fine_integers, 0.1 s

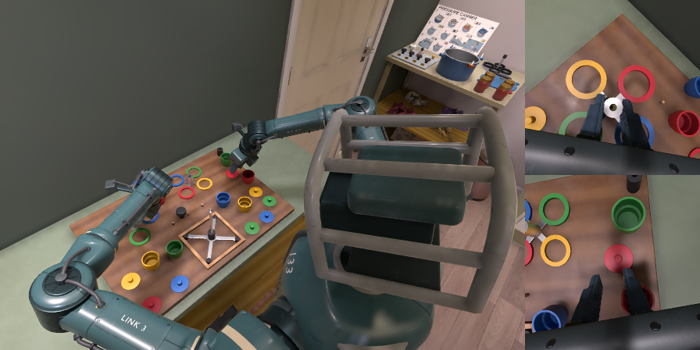R 573 -236 84, 35 5 -93, 9 -100 -2, 28. L 583 158 122, 43 28 -86, 54 -84 0, 21. Base. Camera 5 315 849, 44 -55 -71, -71 -70 9
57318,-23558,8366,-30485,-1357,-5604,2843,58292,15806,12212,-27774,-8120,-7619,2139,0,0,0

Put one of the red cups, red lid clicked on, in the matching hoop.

59838,-24214,7778,-30758,-184,-5490,2843,56627,14394,13703,-28684,-5947,-7812,1350,0,6,0
